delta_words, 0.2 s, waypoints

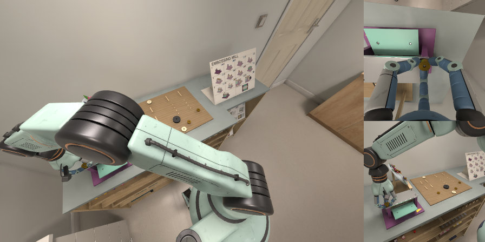R -443 568 149, 0 100 -1, -100 0 -6, 19, tips 0 -18 146, 16 9 146, -15 7 146. Base. Camera 691, 0 82 57, 100 0 0

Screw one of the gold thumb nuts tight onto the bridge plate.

R up 1 near 1 cw 27 close 15t500513494i484490492m517495492
